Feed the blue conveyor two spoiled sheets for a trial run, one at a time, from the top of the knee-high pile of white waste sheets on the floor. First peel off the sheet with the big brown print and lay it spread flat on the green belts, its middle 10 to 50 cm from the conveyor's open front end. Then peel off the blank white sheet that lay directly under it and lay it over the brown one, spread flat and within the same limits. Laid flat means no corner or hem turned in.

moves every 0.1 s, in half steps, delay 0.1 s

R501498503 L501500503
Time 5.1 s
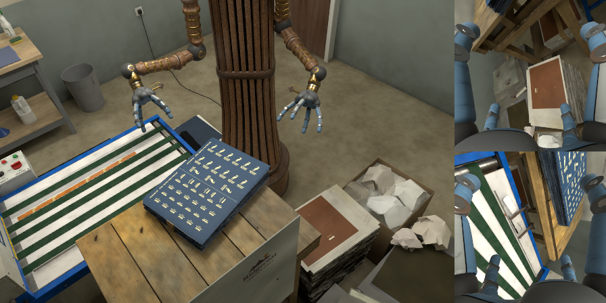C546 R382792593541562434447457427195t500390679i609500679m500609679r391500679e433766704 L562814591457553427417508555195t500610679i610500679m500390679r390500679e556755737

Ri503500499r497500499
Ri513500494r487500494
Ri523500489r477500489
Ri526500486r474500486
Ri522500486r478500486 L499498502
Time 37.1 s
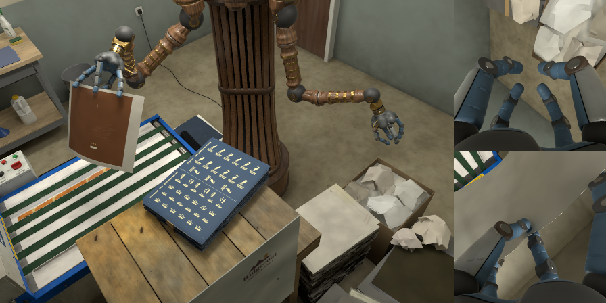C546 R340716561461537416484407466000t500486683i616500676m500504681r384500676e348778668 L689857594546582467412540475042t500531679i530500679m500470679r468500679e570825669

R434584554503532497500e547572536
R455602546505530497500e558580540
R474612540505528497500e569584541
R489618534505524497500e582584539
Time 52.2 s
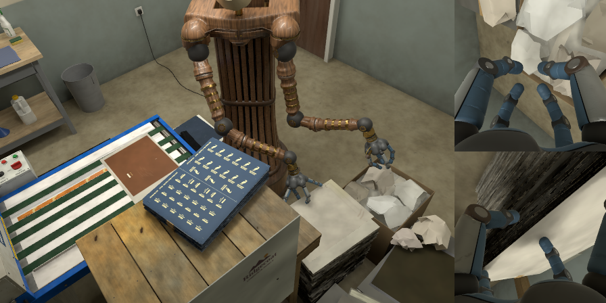C546 R570944567525589461548454425056t500462679i646500658m500537679r354500657e462850635 L689907594546582467412540475042t500531679i530500679m500470679r468500679e570875669

Rm500499499
Rm501503501
Rm501504501
hold
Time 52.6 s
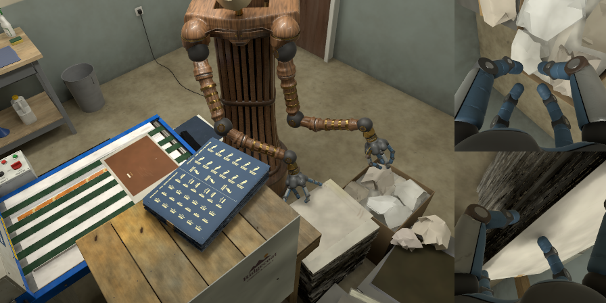C546 R570943567525589462548454425053t500462679i646500658m500534678r354500657e461850635 L689907594546582467412540475042t500531679i530500679m500470679r468500679e570875669

Rt500502500m500498500
R499498502497500497500t500504500m500496500
R499498502492500493500t500504500
R497498501486500491500t500504500m500496500
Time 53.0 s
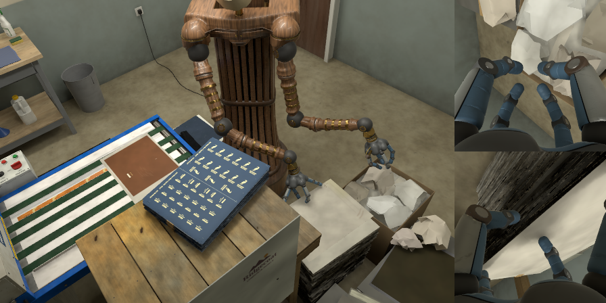C546 R570943567525589461548453425052t500464679i646500658m500535678r354500657e461850635 L689907594546582467412540475042t500531679i530500679m500470679r468500679e570875669

R499496497481500487500t500504500m500496500
R500498500481500487500t500504500m500496500
R500498500481500487500t500504500m500496500
R500498500481500487500t500504500m500496500
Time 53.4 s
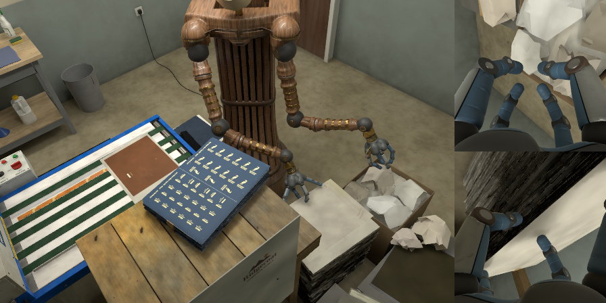C546 R571942567532581451544441432042t500469679i646500658m500530679r354500657e456855640 L689907594546582467412540475042t500531679i530500679m500470679r468500679e570875669

R500498500485500489500t500504500m500496500
R499498502490500492500t500504500m500496500
R499498502493500496500t500504500m500496500
R499498502495500496500t500504500m500495500
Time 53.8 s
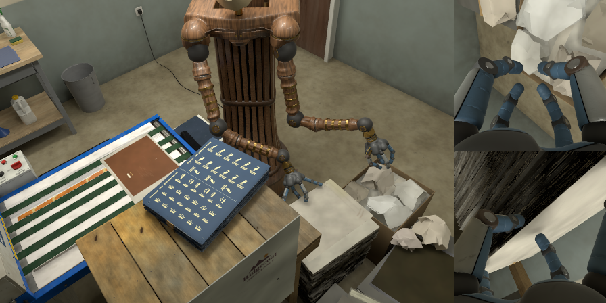C546 R571942566537573443539431439033t500474679i646500658m500526679r354500657e453859645 L689907594546582467412540475042t500531679i530500679m500470679r468500679e570875669

Rt500504500m500495500
R499498502498500499500t500504500m500495500
Rt500504500m500495500
R499498502t500504500m500495500
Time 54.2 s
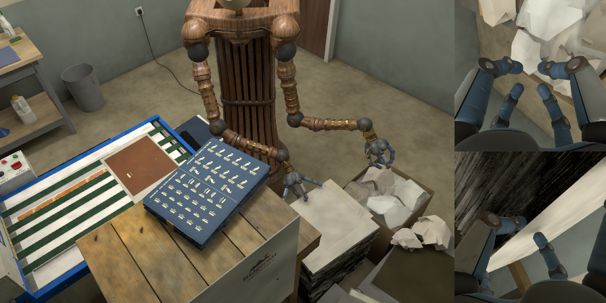C546 R571942566539571441538429440023t500479679i646500658m500521679r354500657e452860646 L689907594546582467412540475042t500531679i530500679m500470679r468500679e570875669

Rt500505500m500495500
R497496501t500505500m500495500
Rt500505500m500495500
Rt500505500m500494500
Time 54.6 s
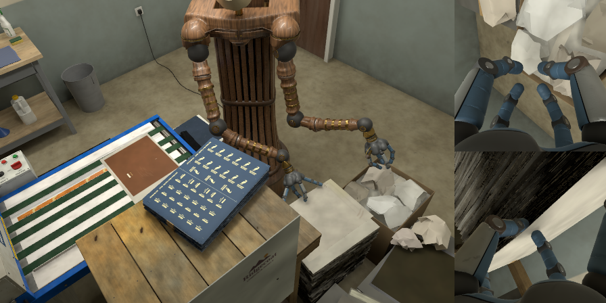C546 R571942566538571441538429440012t500484679i646500658m500515679r354500657e452860646 L689907594546582467412540475042t500531679i530500679m500470679r468500679e570875669

Rt500505500m500494500
R499496502t500505500m500494499
Rt500506500m500491501
Rt500506499m500491499
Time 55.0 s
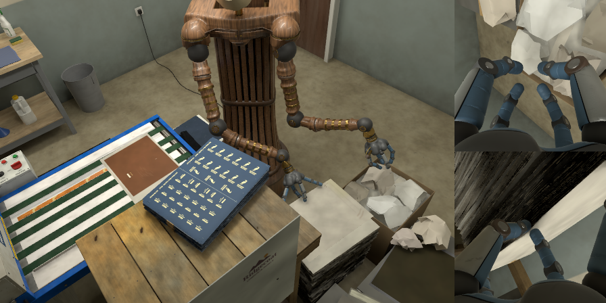C546 R571942566539571441538429440003t500489680i646500658m500512681r354500657e452860646 L689907594546582467412540475042t500531679i530500679m500470679r468500679e570875669

Rt500508499m500491498
R498498499t500509497m500490495r500500501
Rt500513493i496500503m500483492r505500504
R500496500t500518489i493500506m500475486r507500506
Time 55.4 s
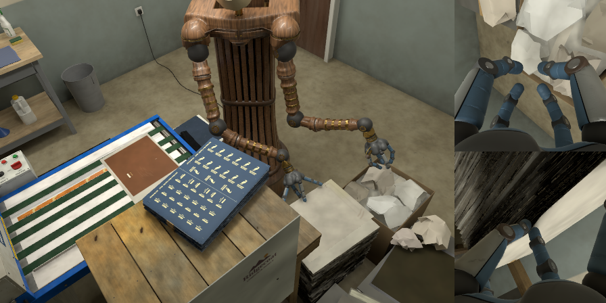C546 R571941566539571441538429441000t500489683i646500658m500509683r353500657e452860646 L689907594546582467412540475042t500531679i530500679m500470679r468500679e570875669

R499496502t500519488i492500506m500472485r510500509
R499492502i492500506r507500506
R497488501i492500506r505500504e497496491
R497476503i492500505r505500504e491496489
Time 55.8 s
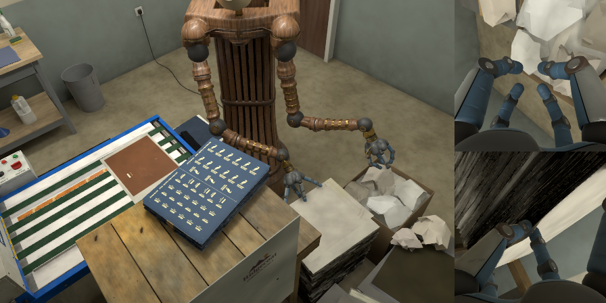C546 R571940566539571441538429441000t500490682i638500664m500508683r364500666e452860646 L689907594546582467412540475042t500531679i530500679m500470679r468500679e570875669

R497458503i492500505r504500503
R498436506i492500505r503500502
R498418506498500499500i492500505
R501404504497500497500i492500505e482494490
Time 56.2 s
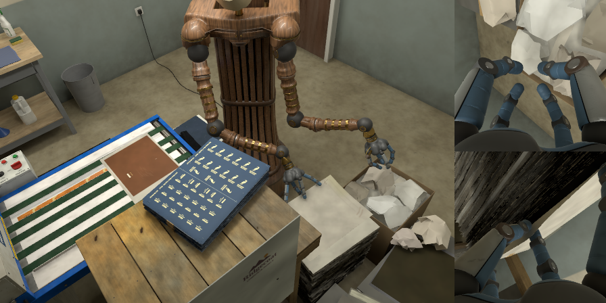C546 R571932567539571441538429440000t500490681i628500670m500508683r370500670e448860645 L689907594546582467412540475042t500531679i530500679m500470679r468500679e570875669

R503396503497500497500i491500504r501500500e487490483
R503392503496500499500i493500503r501500501e492490480
R505392504494500498500i495500502r503500501e496488480
R506392502495500496500i497500501r504500502e499484477
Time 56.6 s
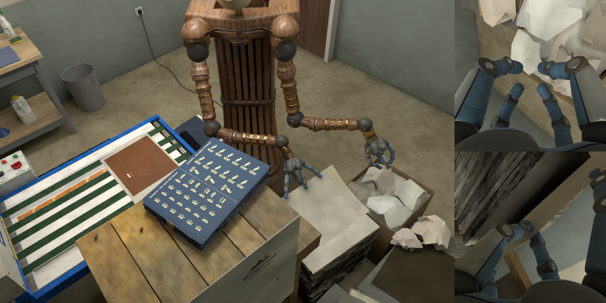C546 R571910568540569439537427442000t500490681i618500676m500508683r371500671e444860643 L689907594546583467412540475042t500531679i530500679m500470679r468500679e570875669

R507392504495500496500i498500501r503500502e504482476
R507392504495500496500r505500503e507480473
R508394507495500496500e509478471
R507398504495500496500r502500501e512476470
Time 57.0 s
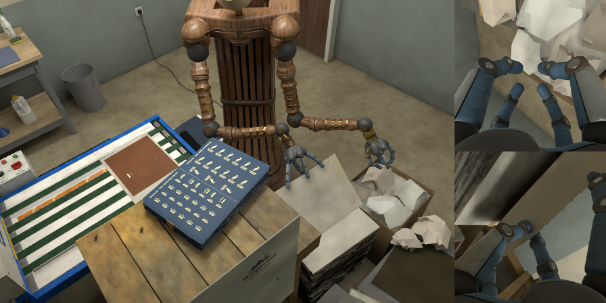C546 R573886568542566437536424445000t500490682i616500677m500508683r375500673e444856638 L689907594546582467412540475042t500531679i530500679m500470679r468500679e570875669

R507404504494500498500r501500500e514474471
R504420506494500498500e514478475
R504440506497502497500r501500500e510484482
R501468503r503500501
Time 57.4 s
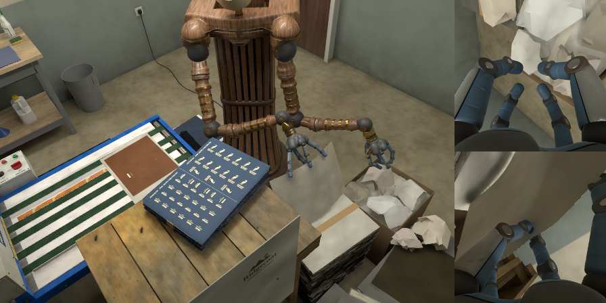C546 R574866569543563435534422448000t500490682i615500677m500508683r378500675e446851632 L689907594546582467412540475042t500531679i530500679m500470679r468500679e570875669

R499488502498500499500r504500502
Rr504500502
Rr504500501
hold
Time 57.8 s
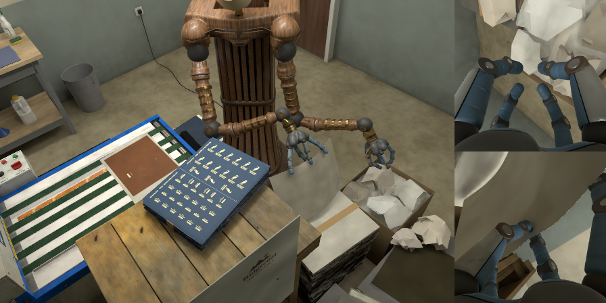C546 R575862569543562434533421448000t500490682i615500677m500508683r382500676e447850631 L689907594546582467412540475042t500531679i530500679m500470679r468500679e570875669

hold
hold
hold
hold
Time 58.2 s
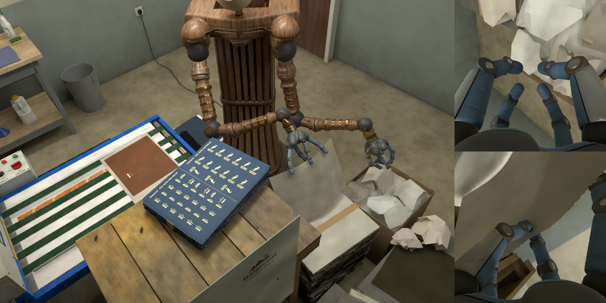C546 R575862569543562434533421448000t500490682i615500677m500508683r385500677e447850631 L689907594546582467412540475042t500531679i530500679m500470679r468500679e570875669

hold
hold
hold
hold
